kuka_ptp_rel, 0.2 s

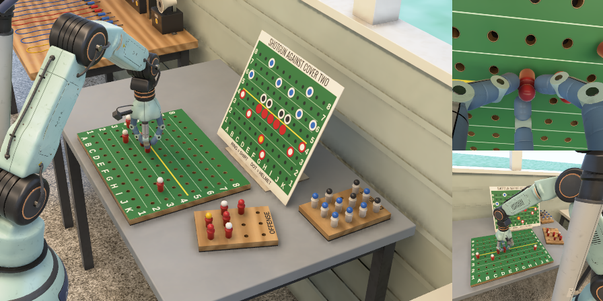R joints -52 26 97 -11 51 -22, 296 400 58, -1 -1 -100, 16 99 -1, 17, tips 0 -18 146, 13 9 145, -16 3 145. Torso joints 162. Base. Camera 190 -1247 1092, 17 82 -55, 98 -20 1

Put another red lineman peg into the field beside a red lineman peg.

GRIP(30.3)
SET_thumb({thumb_x 0.0, thumb_y -2.0, thumb_z 0.5})
SET_index({index_x 2.7, index_y 1.1, index_z 0.6})
SET_middle({middle_x -1.3, middle_y 3.1, middle_z 0.5})
